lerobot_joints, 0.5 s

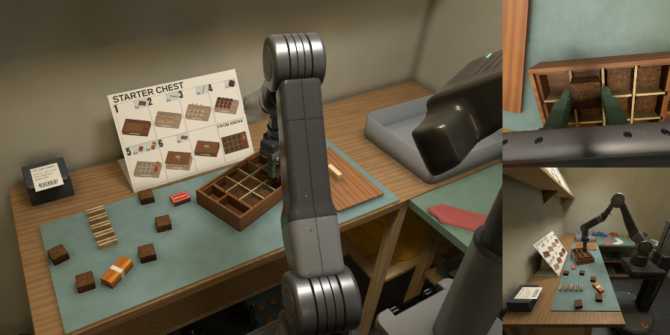R joints 17 45 78 0 57 -37, 564 -224 941, 0 0 -100, -34 94 0, 39. Torso joints 485. Base. Camera -312 363 1741, 69 -40 -60, -48 -88 2
{"j1.pos": 17.1, "j2.pos": 45.4, "j3.pos": 77.5, "j4.pos": -0.2, "j5.pos": 57.1, "j6.pos": -36.9, "grip.pos": 35, "t1.pos": 485.2, "forward.pos": 0.0, "left.pos": 0.0, "turn_left.pos": 0.0}

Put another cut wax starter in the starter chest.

{"j1.pos": 16.9, "j2.pos": 45.6, "j3.pos": 77.9, "j4.pos": -0.1, "j5.pos": 56.6, "j6.pos": -36.2, "grip.pos": 26, "t1.pos": 485.2, "forward.pos": 0.0, "left.pos": 0.0, "turn_left.pos": 0.0}
